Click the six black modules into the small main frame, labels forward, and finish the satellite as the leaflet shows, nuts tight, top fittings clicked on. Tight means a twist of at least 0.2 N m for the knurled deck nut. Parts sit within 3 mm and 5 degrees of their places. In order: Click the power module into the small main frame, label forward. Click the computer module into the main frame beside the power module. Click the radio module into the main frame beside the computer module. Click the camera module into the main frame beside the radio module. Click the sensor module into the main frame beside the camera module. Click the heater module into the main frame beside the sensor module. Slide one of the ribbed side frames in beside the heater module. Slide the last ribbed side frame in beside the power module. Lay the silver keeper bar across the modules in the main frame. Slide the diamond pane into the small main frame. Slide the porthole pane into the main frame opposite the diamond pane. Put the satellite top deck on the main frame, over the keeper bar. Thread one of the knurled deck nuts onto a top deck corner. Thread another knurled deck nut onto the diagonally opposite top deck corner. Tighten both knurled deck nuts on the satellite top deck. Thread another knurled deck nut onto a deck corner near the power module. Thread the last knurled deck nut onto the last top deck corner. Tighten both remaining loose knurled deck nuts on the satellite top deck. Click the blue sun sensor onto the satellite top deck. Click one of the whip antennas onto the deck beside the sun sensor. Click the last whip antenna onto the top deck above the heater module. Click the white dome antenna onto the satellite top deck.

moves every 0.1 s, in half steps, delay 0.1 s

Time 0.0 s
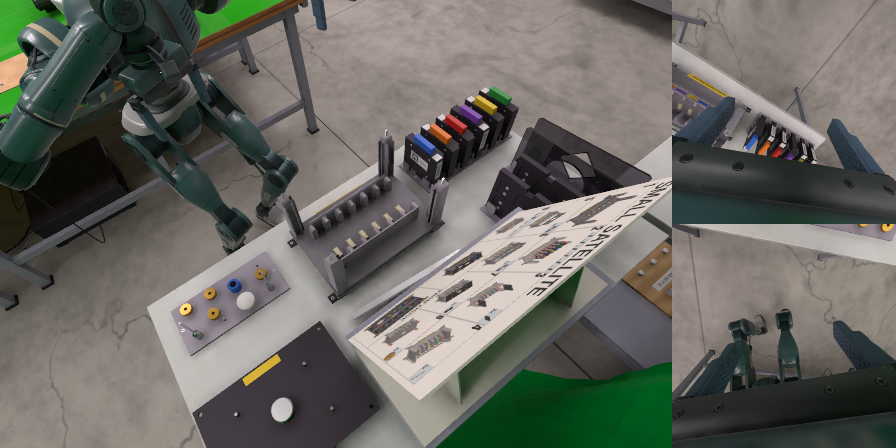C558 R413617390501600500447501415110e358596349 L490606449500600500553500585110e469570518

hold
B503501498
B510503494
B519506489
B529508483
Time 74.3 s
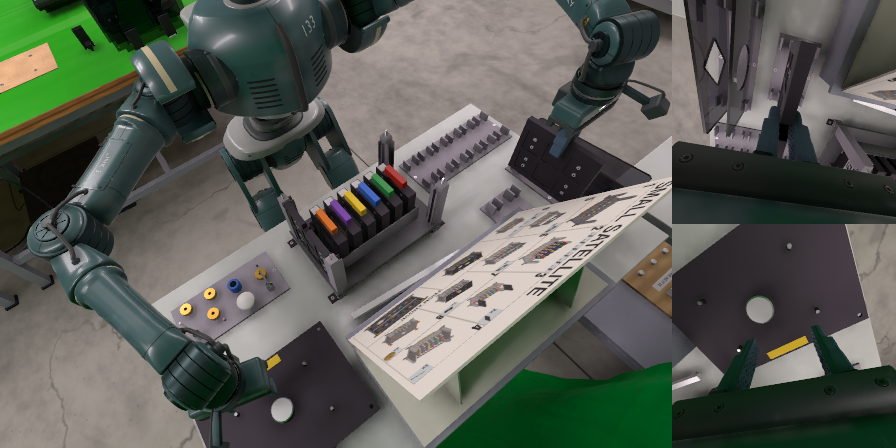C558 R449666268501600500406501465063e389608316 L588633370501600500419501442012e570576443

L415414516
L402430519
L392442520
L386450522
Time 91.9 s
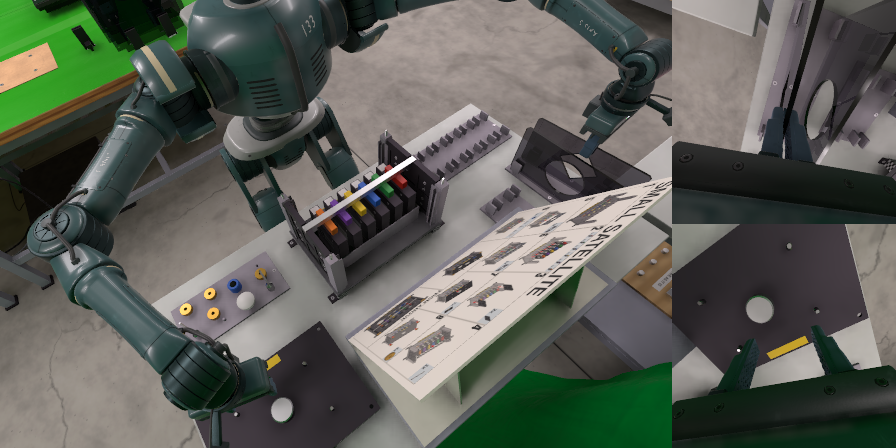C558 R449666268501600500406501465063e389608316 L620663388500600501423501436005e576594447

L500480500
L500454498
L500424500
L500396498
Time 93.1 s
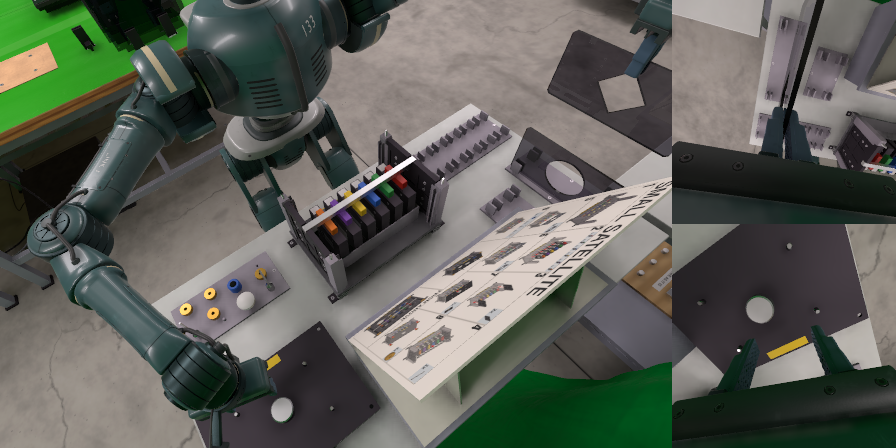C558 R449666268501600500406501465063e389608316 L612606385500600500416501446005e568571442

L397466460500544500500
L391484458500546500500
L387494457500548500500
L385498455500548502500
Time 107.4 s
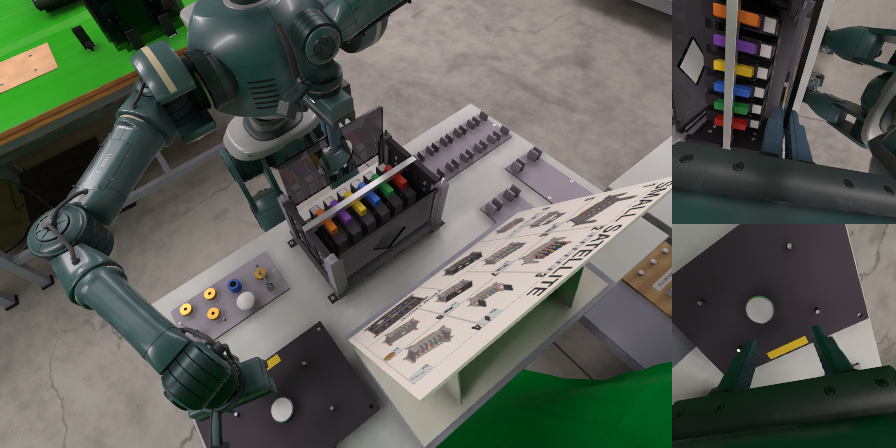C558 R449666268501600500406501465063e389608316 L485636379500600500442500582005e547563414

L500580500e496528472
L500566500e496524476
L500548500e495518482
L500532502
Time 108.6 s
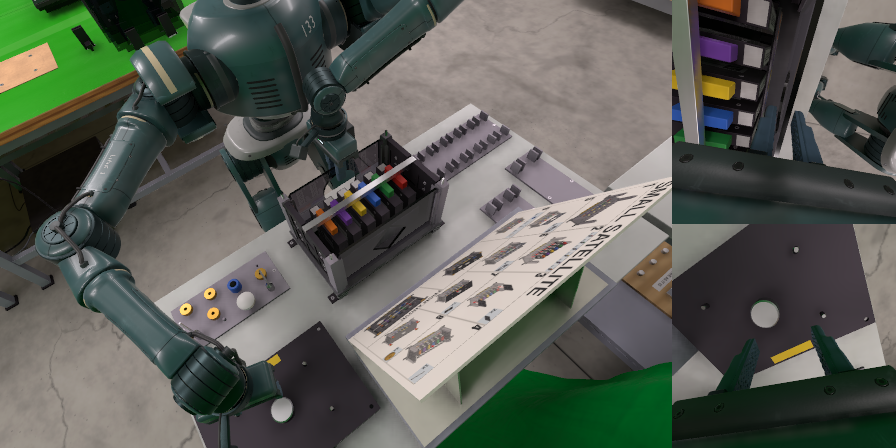C558 R453669267501600500406501465063e395610315 L485655379500600500442500582027e546569408

R531542488 L506448502500496500500
R512532495 L514426505500490500500
R500520498 L529414514500480500500
R500510500 L550414526500468500500
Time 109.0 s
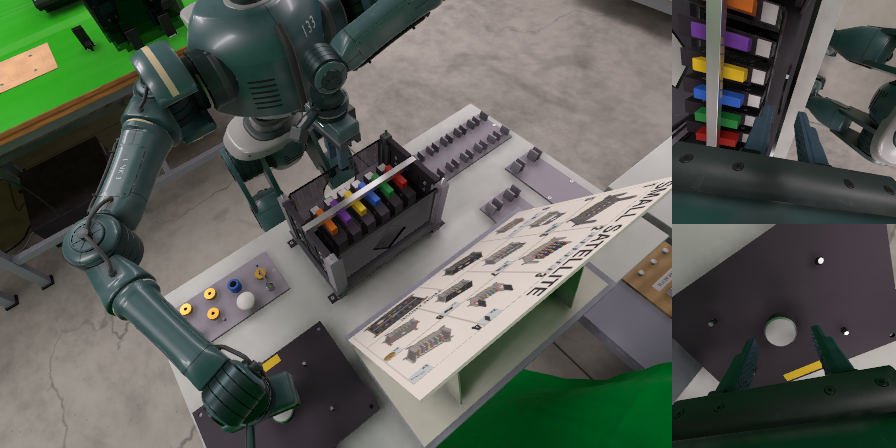C558 R457677265501600500406501465063e400613314 L488641380500600499436501577027e550563416

L572436535502454500500e543472593
L583460542502444500500
R500500500 L589482547502440500500
L591496547500438498500
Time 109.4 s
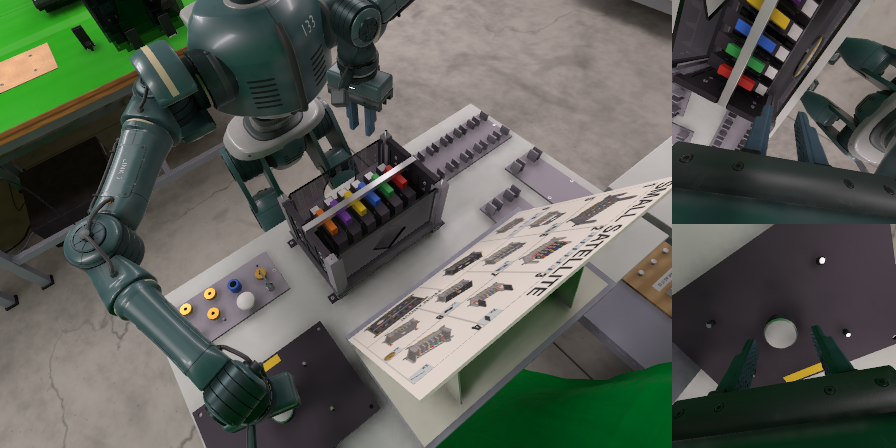C558 R457677265501600500406501465063e400613314 L504631389499600500412500548027e560560438

L593502547500438498500
L593502545502438500500e534526603
L593502545502438500500
L593502547500438498500
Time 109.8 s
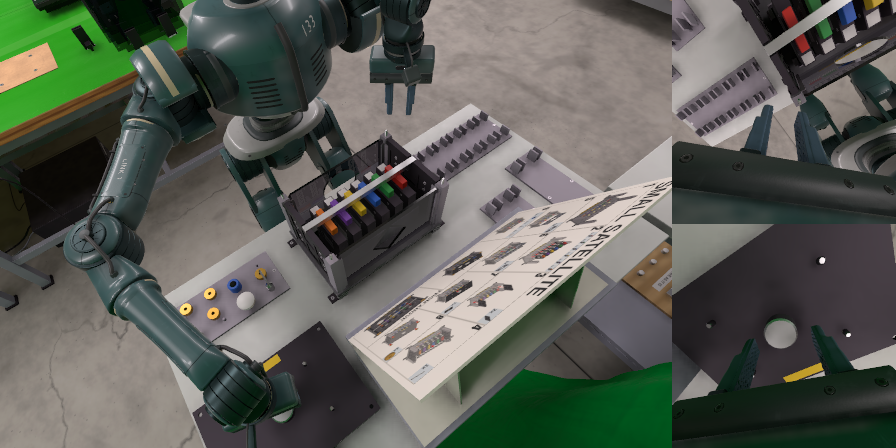C558 R458677265501600500406501465063e400613314 L524631399499600500400499504027e567566460

L593502547500438498500
L595500547502438498500
L595500547502438498500
L595502545502438498500
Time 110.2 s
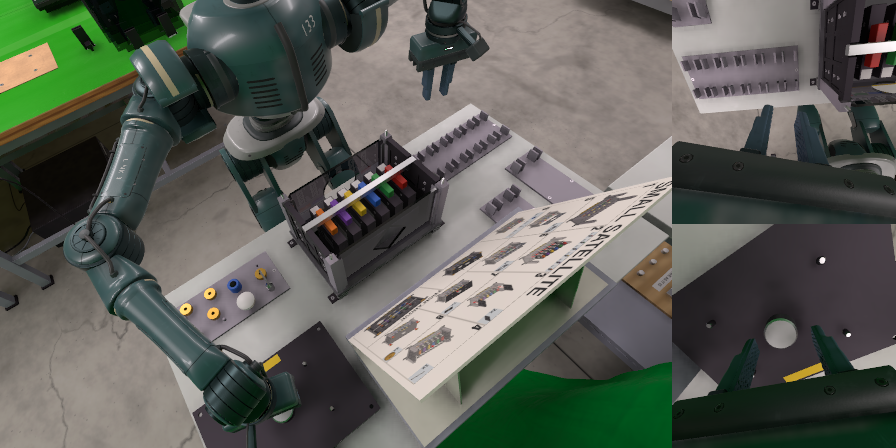C558 R458677265501600500406501465063e400613314 L540631408499600500406499465027e570576475

L593502545502438498500
L587502543502442498500
L573504538502452498500
L556510528502464498500
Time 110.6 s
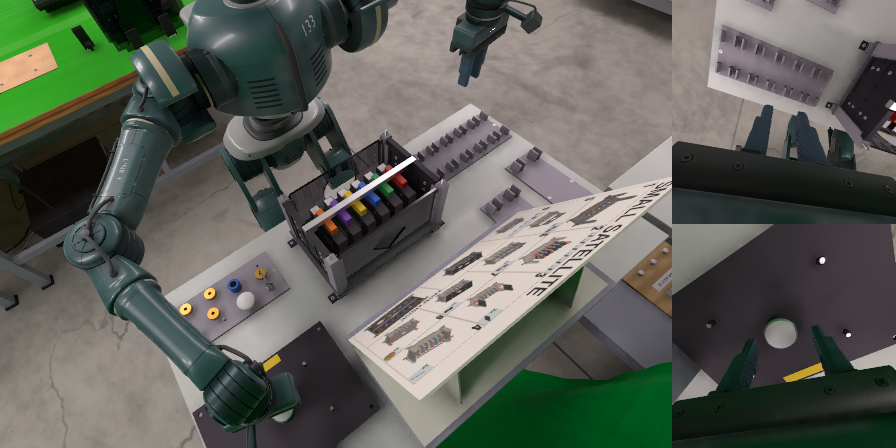C558 R458677265501600500406501465063e400613314 L560632419499600500432499427027e569592492

L535516517500476498500
L518522507500488498500
L506516502
hold
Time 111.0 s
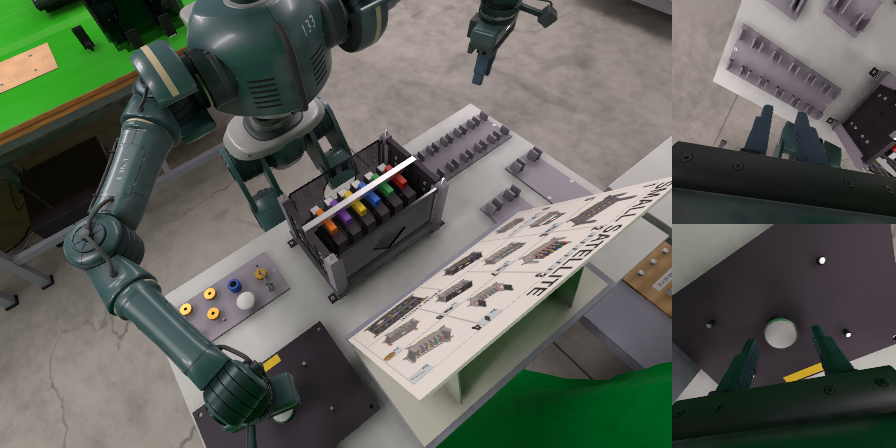C558 R457677265501600500406501465063e400613314 L565635421500600500441500419027e569597494

hold
hold
R504514500
R508526501
R506534500
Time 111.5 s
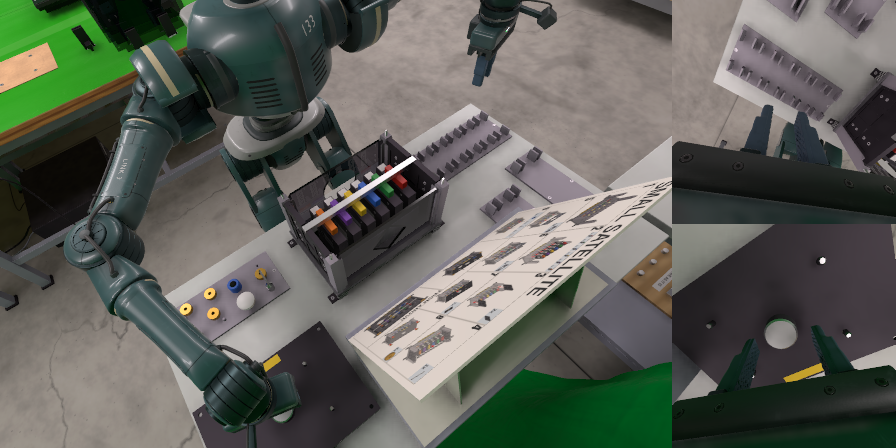C558 R458679265501600500406501465063e401614314 L565635421500600500441500420027e569597494

R502532498
R500520500
R500508500
hold
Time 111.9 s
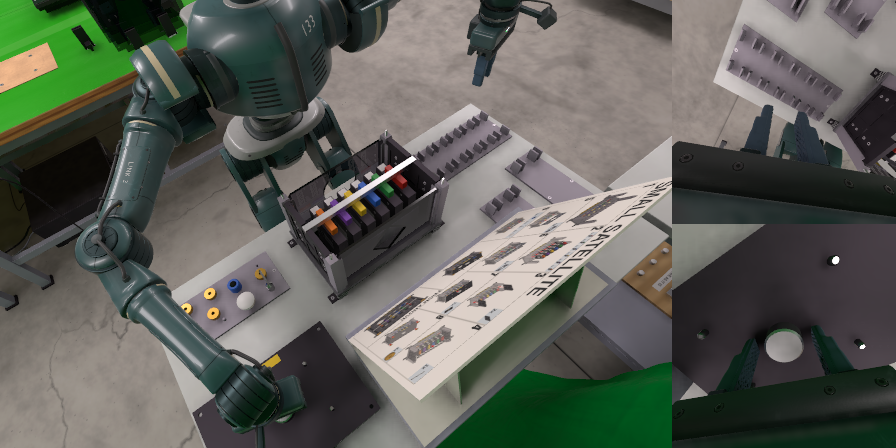C558 R459684265501600500406501465063e402616315 L565635421500600500441500420027e569597494

hold
R500500500500500500460
R500500500500500500460
R500500500500500500460
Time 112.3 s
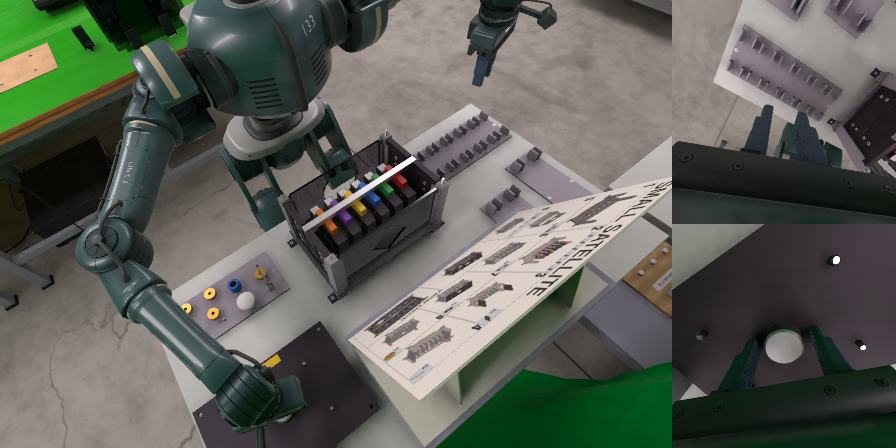C558 R459684265501600500406501465056e402616315 L565635421500600500441500420027e569597494

R500500500500500500460
R500500500500500500460
R500500500500500500490
R500498500500500500490
R500486500500500500490
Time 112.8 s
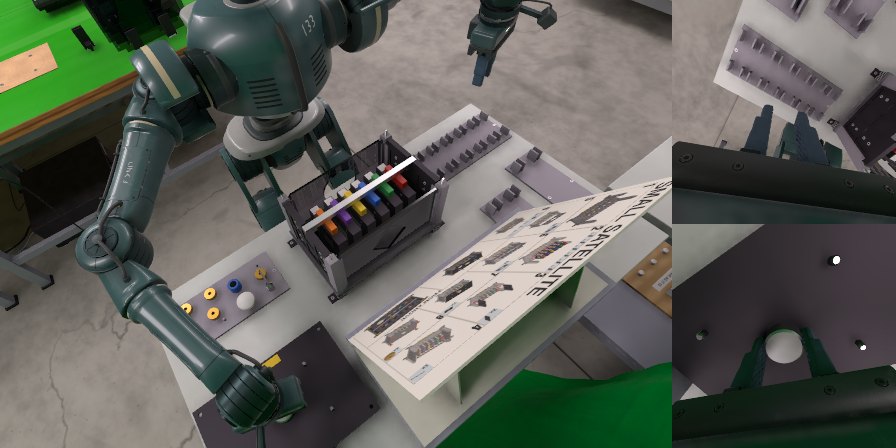C558 R459684265501600500406501465042e402616315 L565635421500600500441500420027e569597494

R500468500
R502434500
R502404502
R502382500
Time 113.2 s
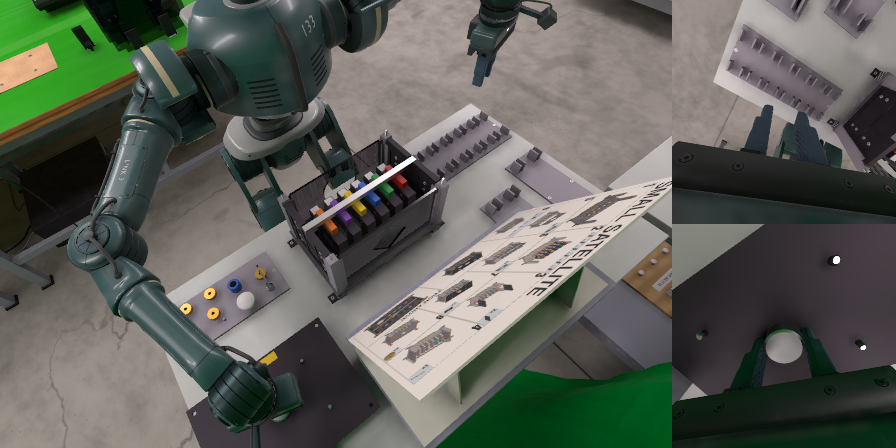C558 R459672265501600500406501465042e401611314 L565635421500600500441500420027e569597494

R500370500
R500366502
R500364502
R500366500
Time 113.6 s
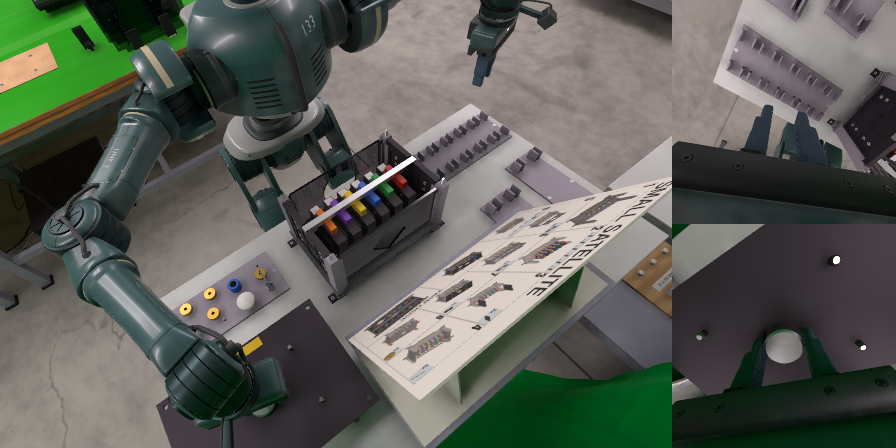C558 R458648265501600500406501465042e400603314 L565635421500600500441500420027e569597494

R502364500
R502366500
R502370502
R503386508
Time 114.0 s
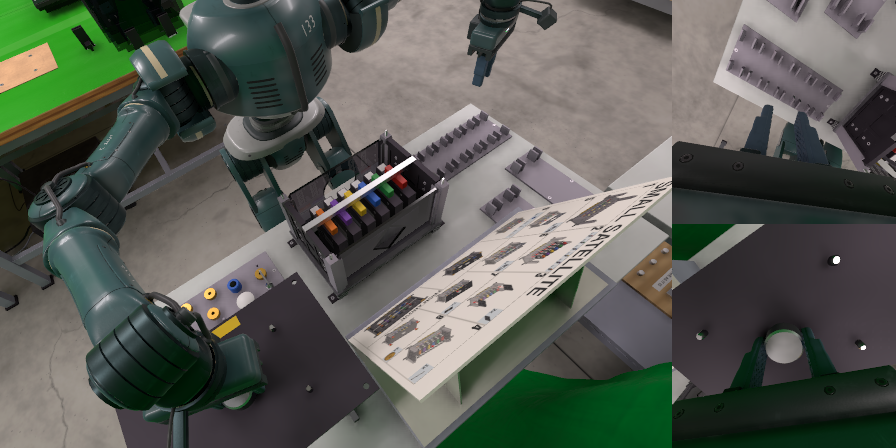C558 R459617265501600500406501465042e408587316 L565635421500600500441500420027e569597494

R507406519e525438520
R519444544e493448519
R531476571e469464514
R541502593e459478511
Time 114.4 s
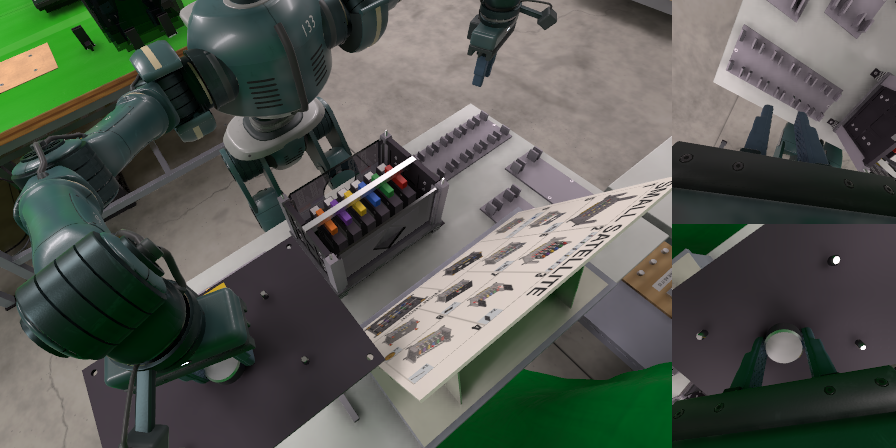C558 R461604272500600499406500465042e410578319 L565635421500600500441500420027e569597494

R548512610e463480511
R551516618e477486508
R553516622e492490505
R555516622e508492503
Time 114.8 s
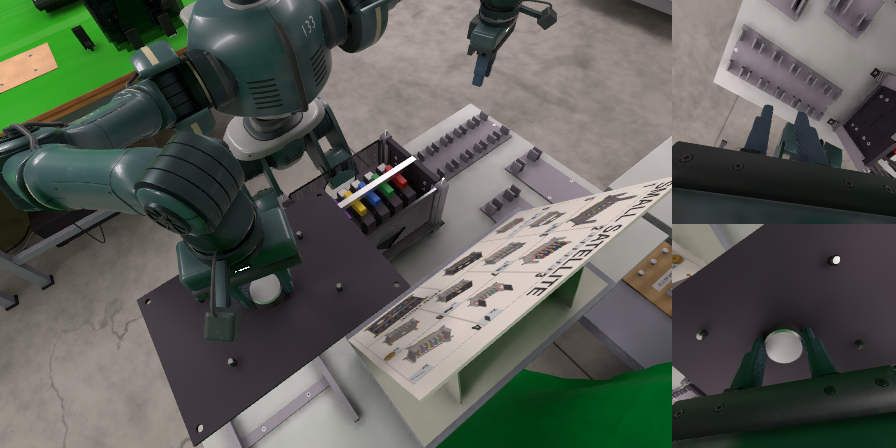C558 R471607295500600499406500465042e403574321 L565635421500600500441500420027e569597494

R555514622e518488503
R555514620e528486506
R555514622e540484507
R555516622e547482510
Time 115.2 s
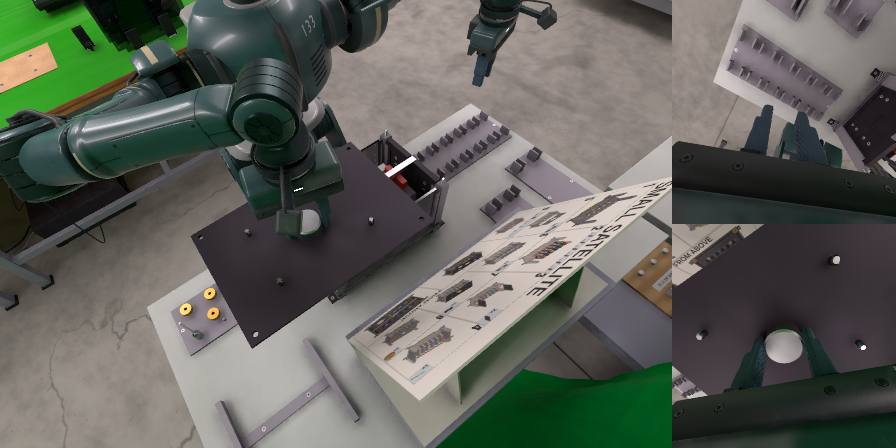C558 R483611324500600499406500465042e408571322 L565635421500600500441500420027e569597494

R555516622e557480512
R555524620e565482517
R554536614e569488517
R545562600e568512507
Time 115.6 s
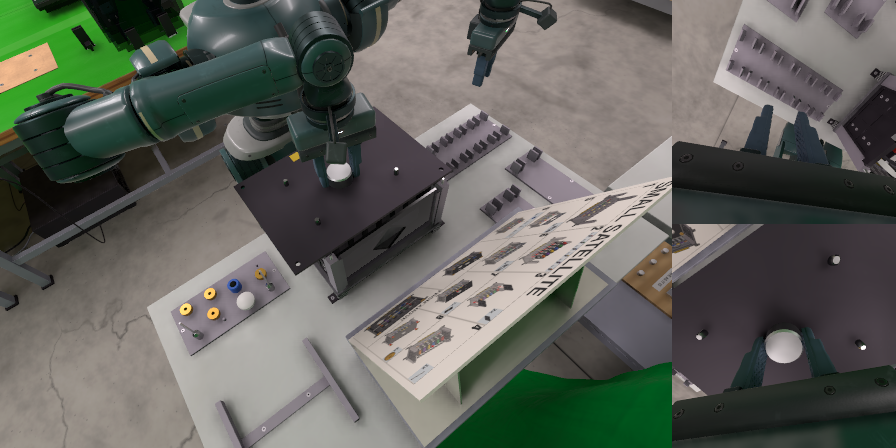C558 R493617349500600499406500465042e421567326 L565635421500600500441500420027e569597494

R536584581
R524590552
R514580527
R505558510
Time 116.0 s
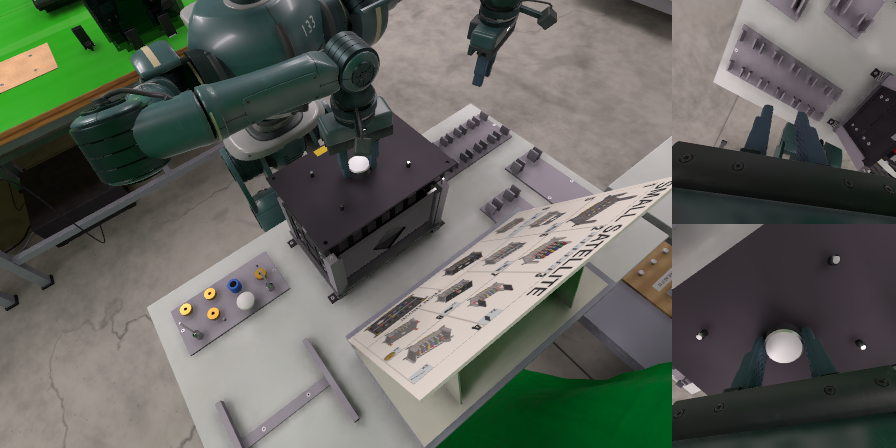C558 R498634362500600500406500465042e432573326 L565635421500600500441500420027e569597494

R502536504
R502516502
R500508500
hold
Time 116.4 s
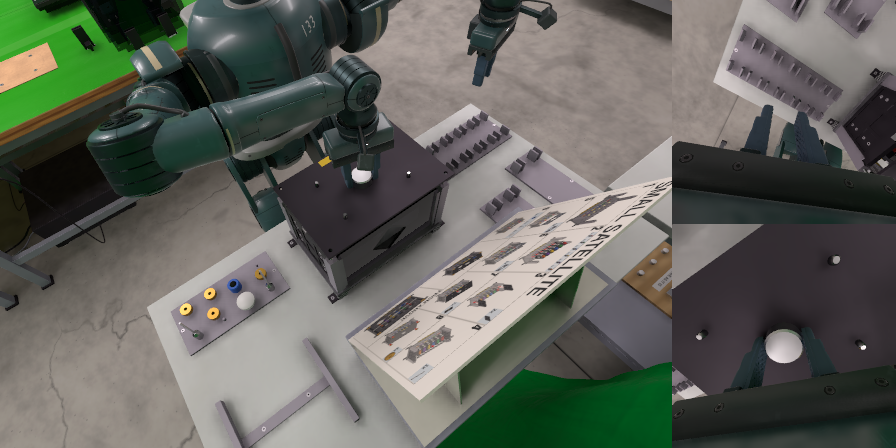C558 R498640362501600500406501465042e433575325 L565635421500600500441500420027e569597494

hold
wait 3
R498504502
R498510504
R498512502
